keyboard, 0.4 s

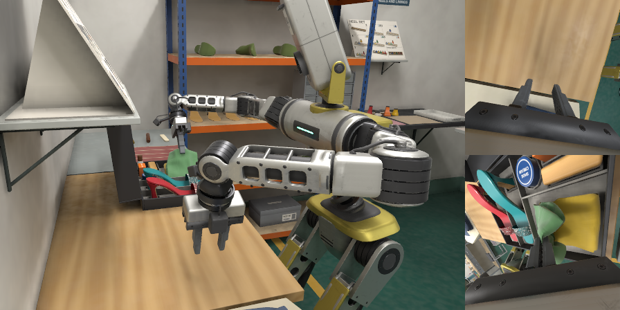R -186 431 1414, 17 83 -53, -26 55 79, 3. L -38 408 686, -9 96 28, 95 0 31, 41. Base. Camera 531, 1 30 95, 100 -2 0

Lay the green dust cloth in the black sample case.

R> a11 f37 w34 k6 l2
